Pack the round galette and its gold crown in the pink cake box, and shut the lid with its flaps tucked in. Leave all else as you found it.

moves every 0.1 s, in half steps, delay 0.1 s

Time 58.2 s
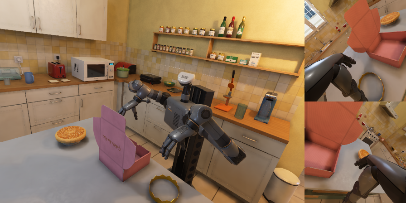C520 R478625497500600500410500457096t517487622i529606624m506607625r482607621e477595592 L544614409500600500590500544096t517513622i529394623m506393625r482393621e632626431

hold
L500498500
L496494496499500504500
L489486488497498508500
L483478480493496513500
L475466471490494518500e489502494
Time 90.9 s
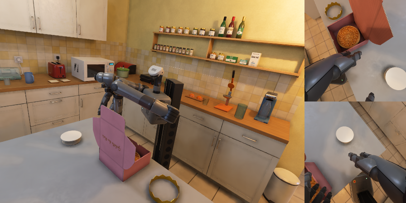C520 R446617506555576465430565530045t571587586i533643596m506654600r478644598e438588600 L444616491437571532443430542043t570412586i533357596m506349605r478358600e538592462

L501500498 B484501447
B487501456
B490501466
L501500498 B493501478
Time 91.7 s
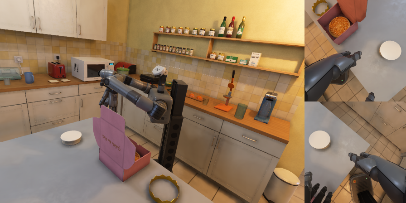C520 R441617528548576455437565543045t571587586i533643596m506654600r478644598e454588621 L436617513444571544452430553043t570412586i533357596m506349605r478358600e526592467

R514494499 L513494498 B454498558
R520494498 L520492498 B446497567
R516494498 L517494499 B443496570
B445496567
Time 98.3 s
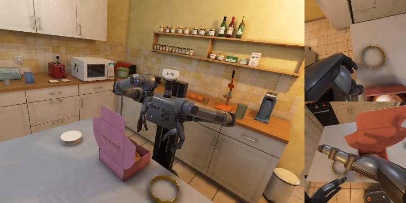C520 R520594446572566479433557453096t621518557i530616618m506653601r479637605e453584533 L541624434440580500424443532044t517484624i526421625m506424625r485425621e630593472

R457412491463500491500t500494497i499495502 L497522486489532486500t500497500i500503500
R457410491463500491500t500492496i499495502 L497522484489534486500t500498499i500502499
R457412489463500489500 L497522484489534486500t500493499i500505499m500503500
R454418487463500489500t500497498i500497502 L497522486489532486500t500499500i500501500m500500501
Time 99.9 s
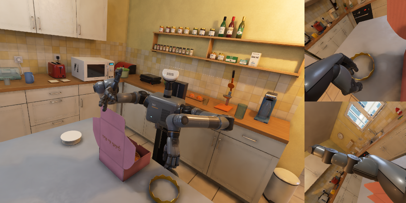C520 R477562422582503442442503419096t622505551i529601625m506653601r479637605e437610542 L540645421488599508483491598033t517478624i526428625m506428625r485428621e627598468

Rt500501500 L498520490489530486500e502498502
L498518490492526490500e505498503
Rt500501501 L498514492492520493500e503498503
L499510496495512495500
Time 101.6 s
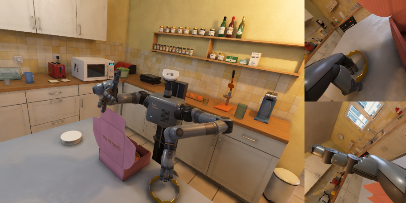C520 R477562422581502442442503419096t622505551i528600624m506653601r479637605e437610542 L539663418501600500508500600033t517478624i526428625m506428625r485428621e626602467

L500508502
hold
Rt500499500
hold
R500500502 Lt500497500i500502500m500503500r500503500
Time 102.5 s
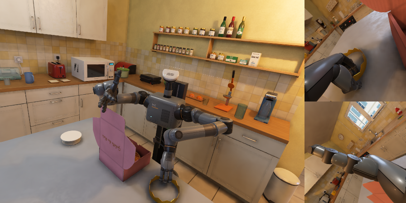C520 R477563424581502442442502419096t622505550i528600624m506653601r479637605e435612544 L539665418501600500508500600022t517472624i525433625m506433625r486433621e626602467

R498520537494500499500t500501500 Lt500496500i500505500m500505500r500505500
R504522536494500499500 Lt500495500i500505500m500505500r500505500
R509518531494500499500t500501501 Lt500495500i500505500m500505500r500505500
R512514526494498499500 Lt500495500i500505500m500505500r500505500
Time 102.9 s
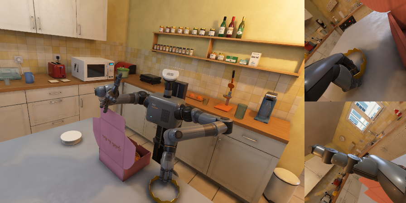C520 R477568432581499441441499419096t622505551i528600624m506653601r479637605e431616552 L539665418501600500508500600010t517467624i525439625m506440625r486440621e626602467

R516510527496498499500 Lt500495500i500505500m500505500r500505500
R518510529498500498500t500499500r500502498 Lt500495500i500505500m500505500r500505500
R521512530498500498500 Lt500495500i500505500m500505500r500505500
R519512533 Lt500497499i500502499m500500499r500505500
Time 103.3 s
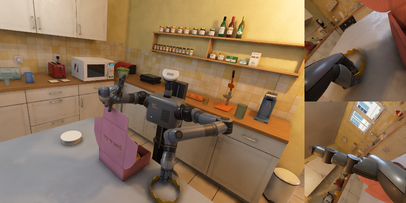C520 R482568438581496442442495419096t622505551i528600624m506653601r479638605e428616557 L539665419500600500508500600001t517463624i524444625m506446625r487445621e626602467

R517514533500500498500t500499499 Lt500493497i500503498m500500499r500501499
R518518535497500497500 Lt501489496i500505498m500501499r500502499
R517520539497500497500 L498496498t501489496i499506498
R515524540499500496500 L498492498i499507497m500502499r500501500
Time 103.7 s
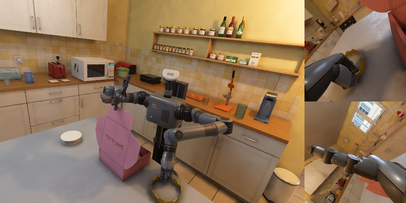C520 R487570447582495442442493419096t622504550i528600624m506653601r479638605e426616564 L539664418500600500508500600000t517461623i524443625m506446624r487446621e626602467

R514532536499500496500t500501500 L498486500r500502499
R514540530r500501499 L498480500500502500500
R513550522501500496500t500501501 L500472500
R509556514t500501501 L500466502
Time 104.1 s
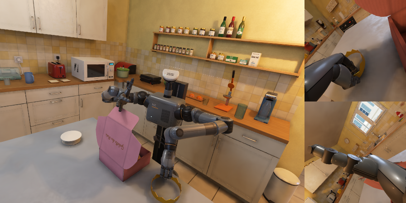C520 R490576453581494442442492419096t622505550i528600624m506653601r479638604e424617569 L539661419500600500509500600000t517461623i524444624m506446624r487446621e627602467

R504560507 L502460508500506500500
R500560502t500499500 L503456514500510500500
R497556497t500499500 L506454517500514500500
R494546493 L506454519500516500500
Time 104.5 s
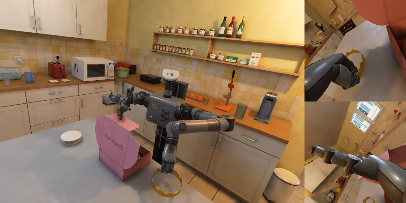C520 R491590455581493442442493419096t622504551i528600624m506653601r479638604e424626573 L540651421500600500515500599000t517461623i524443624m506446624r487446621e630598470

Rt500499499 L505456523502518500500
R497506495 L506458527502520500500
R500480498 L502462528500522500500
R502460502 L500466527500522500500
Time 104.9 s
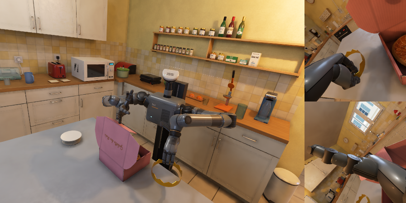C520 R490592454581493442442492419096t622504550i528600624m506653601r479638604e425628573 L541643426501600500528500596000t517461623i524443624m506446624r487446621e633596474

R503468503 L499478516500514500500
R502486502t500501500
L498500500
Rt500501501
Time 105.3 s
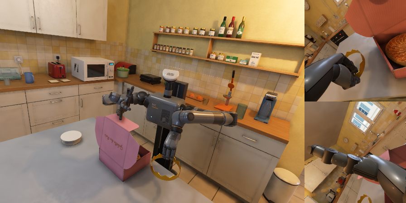C520 R491587454581493442442493419096t622504550i528600624m506653601r479639604e424624572 L541639429501600499536500593000t517461623i524443624m506446624r487446621e636594476

Rt500501501
hold
R498482498t500499500 L497494507502506500500
R495452495t500499500e498462492 L494482520502514500500
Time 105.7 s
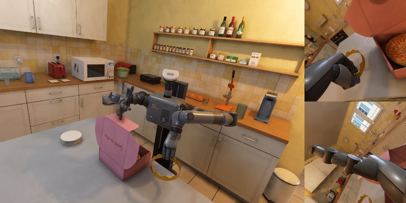C520 R491586454581493442442493419096t622505551i528600624m506653601r479639604e424624572 L540639429501600500536500593000t517461623i524443624m506446624r487446621e636594476

R487430495 L489472527500520502500
R473426498502504498500 L486472530500524502500
R450434505503508493500 L480478531500524500500
R429446513506514491500 L470484531500524500500
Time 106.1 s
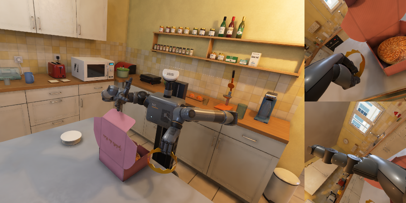C520 R485571454580492440440495420096t622504551i528600624m506653601r479639604e424614572 L537633436500600500552500585000t517461623i524443624m506446624r487446621e636593478

R413460523508518488500 L462488531500524500500
R404466531509520486500 L459490529500522500500
R400472531509522486500 L457492530500522500500
R400476531511522485500 L451496529500524500500
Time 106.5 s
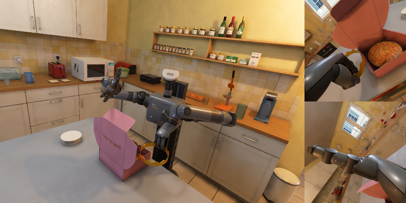C520 R464563459569489428429507430096t622504551i528600624m506653601r479639604e423610583 L529631442500600500566500575000t517461623i524443624m506446624r487446621e632594473

R402480529511524483500 L444502526500524500500e465502471
R403484525512526481500 L442506527500522500500
R408490522512528481500 L440508527500520500500
R417498516512528481500 L440510525500520502500
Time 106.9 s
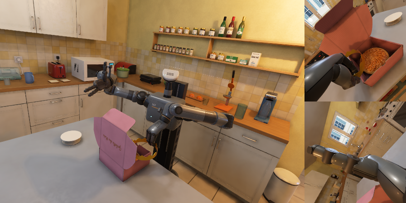C520 R445560464555488417420521444096t622504551i528600624m506653601r479639604e423606590 L518632447501600500576499564000t517461623i524443624m506446624r487446621e626595468

R428508507512528481500 L441510523500520502500
R440520498514528481500 L445510522500518500500
R455532489514530481500 L451508519500516500500
R469540480512530481500 L458508515500512500500
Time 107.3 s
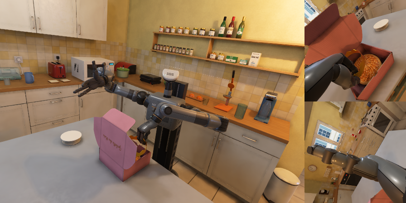C520 R429563464532490406415540467096t622504551i528600624m506653601r479639604e424602593 L504634453501600500585499552000t517461623i524443624m506446624r487446621e613598461

R484550471514528481500 L470506513500510502500
R494560464514528481500 L477504509500508502500
R503568458515528483500 L485504505
R512576452512528481500 L493502504500502500500
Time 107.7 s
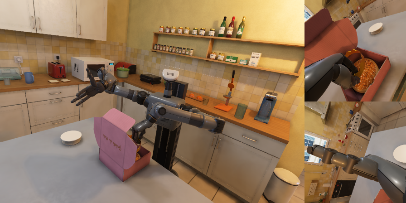C520 R426576456511497401417554489096t622504551i528600624m506653601r479639604e424602583 L499635455500600500588500547000t517461623i524443624m506446624r487446621e608599459

R518578451512528481500
R523574452513526483500
R520560461510520488500
R515542472506514491500
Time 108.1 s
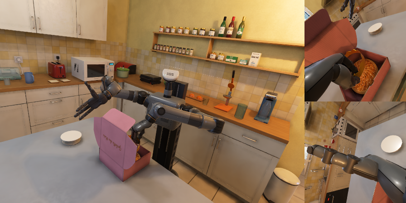C520 R429591447495504400423564507096t622504551i528600624m506653601r479639604e425604571 L498635455500600500588499547000t517461623i524443624m506446624r487446621e608599459

R507524484505508495500
R503510495
hold
L500500500
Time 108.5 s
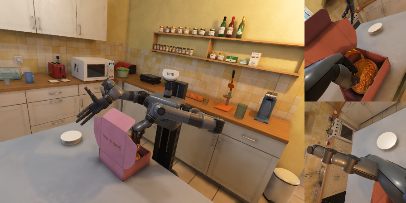C520 R430596444490508401426566513096t622504551i528600624m506653601r479639604e426605564 L498635455500600500588500547000t517461623i524443624m506446624r487446621e608599459

hold
hold
L498506498
L495514497
L493528495500502500500
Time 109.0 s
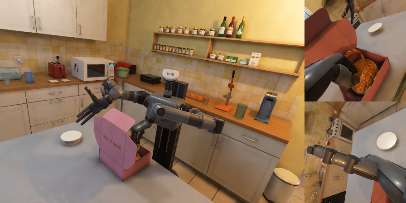C520 R430595444490508401426566513096t622504551i528600624m506653601r479639604e426605564 L498636454500600500588500547000t517461623i524443624m506446624r487446621e607600459

L493540495
L495548495
L498550498
L500550500
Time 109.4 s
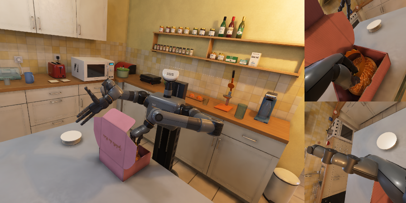C520 R430596444490508401426566513096t622504551i528600624m506653601r479639604e426605564 L497645453500600501589499546000t517461623i524443624m506446624r487446621e607602458

L500548502
L500540502
L500530500
L500520500
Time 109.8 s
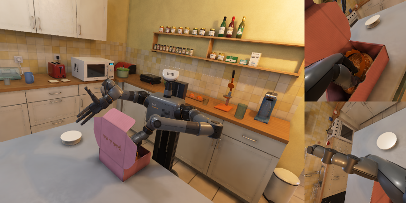C520 R430595444490508401426566513096t622504551i528600624m506653601r479639604e426605564 L497655454500600500589499546000t517461623i524443624m506446624r487446621e607606457

L500512500
hold
hold
hold
Lt500495499i500503500r500501499
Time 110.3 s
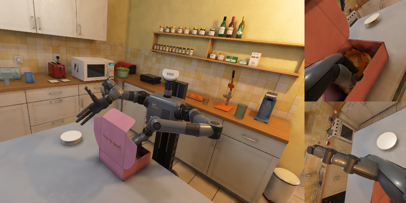C520 R430595444490508401426566513096t622504551i528600624m506653601r479639604e426605564 L497657454500600500589500546000t517461623i524443624m506446624r487446621e607607457

Lt500501500i500501500m500501500r500501500
Li500499500m500499500r500499500
Lt500501499i500498499m500498500r500498500
Lt500501500i500497500m500497500r500497500
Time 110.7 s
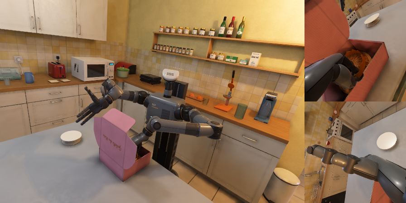C520 R430595444490508401426566513096t622504551i528600624m506653601r479639604e426605564 L497657454500600500589500546003t517463623i524442625m506446624r487446621e607607457

Lt500503500i500497500m500496500r500497500
Lt500509500i501492500m500490500r499492500
Lt500509500i501494500m500491501r499492500
Lt500509500r499492500
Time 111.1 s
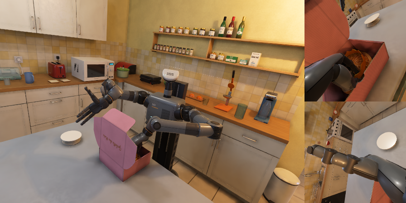C520 R430596444490508401426566513096t622504551i528600624m506653601r479639604e426605564 L497657453500600500589500546017t517469623i525435624m506437624r486438621e607607457

Lt499506500
L500496502t499505500m500499500
L500488502
L500474500
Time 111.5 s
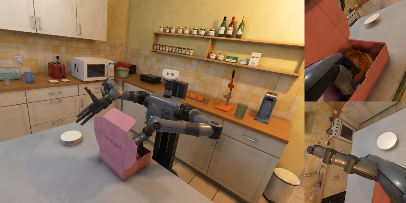C520 R430596444490508401426566513096t622504551i528600624m506653601r479639604e426605564 L496656454500600501589499546023t516474623i525434625m506434625r486434621e607607457

L502458500t500501500
L502442500t500499500e501474504
L503432497500498502500t501497500
L509430492503494505500
